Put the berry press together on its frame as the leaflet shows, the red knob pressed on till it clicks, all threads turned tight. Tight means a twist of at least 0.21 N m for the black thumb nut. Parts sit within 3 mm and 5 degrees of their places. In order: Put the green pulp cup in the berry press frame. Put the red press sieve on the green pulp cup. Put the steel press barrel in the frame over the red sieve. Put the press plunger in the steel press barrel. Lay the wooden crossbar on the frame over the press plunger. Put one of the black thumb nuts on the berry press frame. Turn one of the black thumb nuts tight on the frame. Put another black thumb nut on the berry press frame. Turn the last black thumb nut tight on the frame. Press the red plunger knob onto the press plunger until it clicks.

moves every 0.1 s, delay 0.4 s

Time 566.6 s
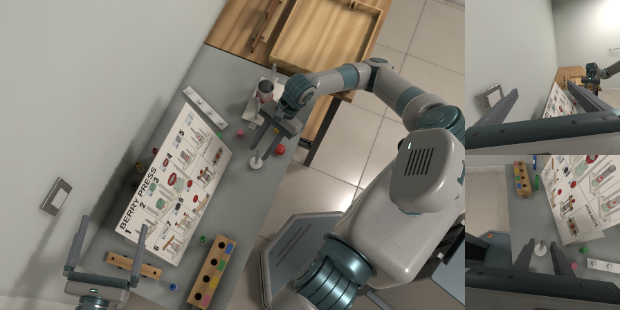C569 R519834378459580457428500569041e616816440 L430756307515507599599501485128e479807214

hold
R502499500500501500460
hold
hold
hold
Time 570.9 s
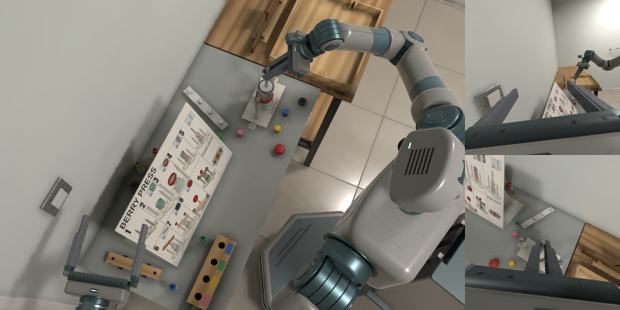C569 R525811437441581501503501600010e637798453 L430756307515507599599501485128e479807215

R502514500
R501511500
R501508500
R501506500
hold
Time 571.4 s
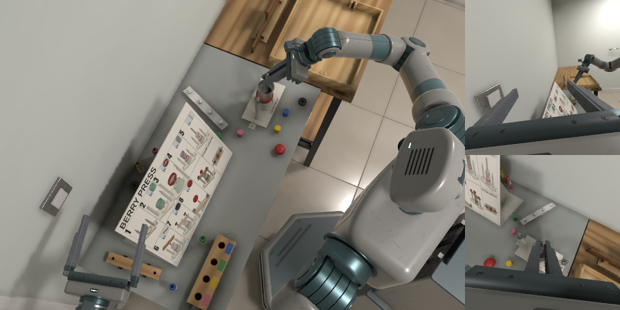C569 R525819437441580501503501600010e640802450 L430756307515507599599501485128e479807215

hold
hold
R501500500500500500522 L499508497499499500460
R503499500 L497517494498497500460
R510494499 L495527490495493500460
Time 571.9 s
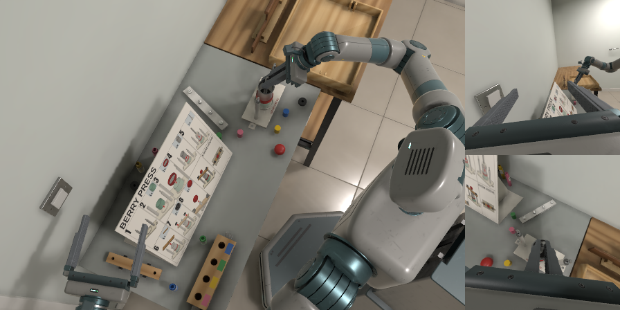C569 R525824437441581501503501600010e641804449 L430756307515507599599501485128e479807215

R518486501 L494532489493488501460
R528479508500500501500 L493535488490484501474
R535477519 L493536489489482500500
R536481535500499502500 L493537489488481499500
R532487549500498502500e545474501 L494538490488480498500
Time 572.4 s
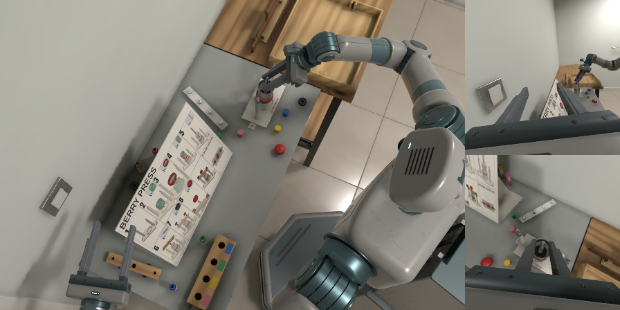C569 R525823437441581501503501600032e642804449 L429761306511509599599501489070e482809213

R526493560500498503500 L494538490488480498500
R522497565500498503500 L495538491488480497500
R518500565500499503500 L496539490488480497500
R514501562500499503500 L497539490488480496500
R512503555 L497539491489480495500e517507495
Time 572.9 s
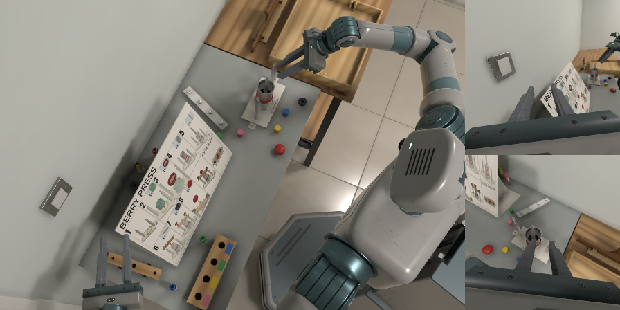C569 R539815447439579501502500600032e659793451 L425778301485525596599501515044e494813205

R509503547 L498539492489480494500e513508499
R507502536501500501500 L499540492490480493500
R504502525 L501539492490480493500
R503501514 L502539492491480492500
L503538493491480492500
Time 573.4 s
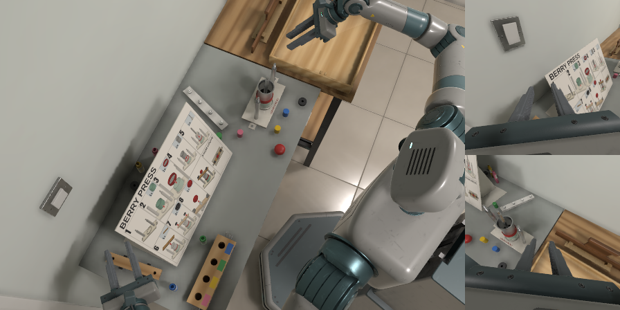C569 R546815475436577498499501600032e667787451 L423795297460543581590501544044e505815200

R501499501 L503539493492480492500
L504539494492480491500
L505539495493480491500
L506538496493480490500
L507538497494480490500
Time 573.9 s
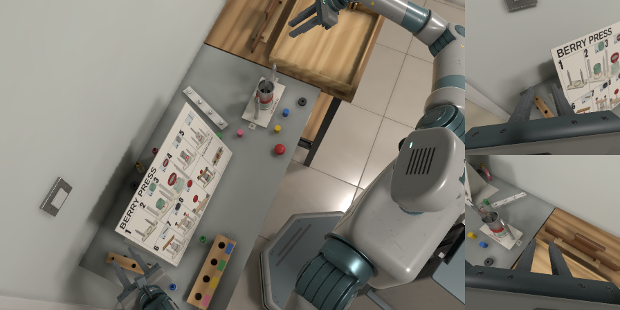C569 R548817486435576499499501600032e666787451 L423813294444558559573500569044e509820202

L506536497495481491500
L504535498496484492500
L502533498497487493500
L500529498498491495500
L500523498499495497500
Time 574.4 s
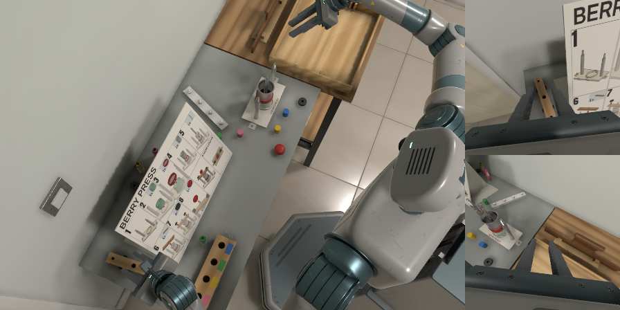C569 R548817486435576499499500600032e666787451 L425830292439572534548500587044e509828212

L500514498
hold
hold
hold
hold
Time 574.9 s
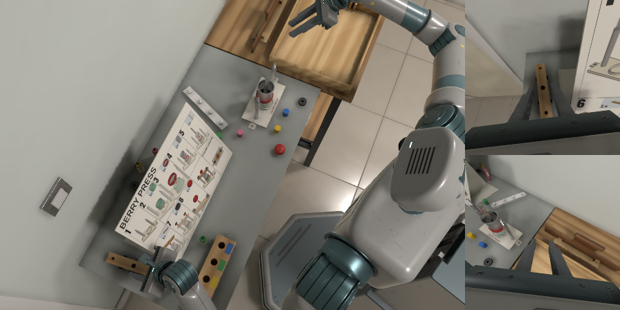C569 R548817486435576499499500600032e666787451 L425844292441578519531501595044e510834220

hold
R500499498
R499498498
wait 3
L497504500
L494510501
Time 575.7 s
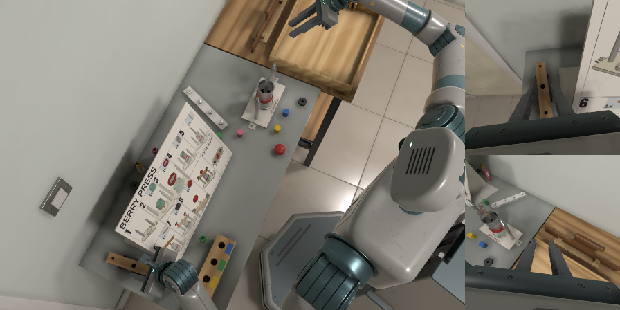C569 R548817486435576499499500600032e666787451 L426846292441579519531501595044e511834220

L490515503
L489516504
L490514503
L492510502
L496506500
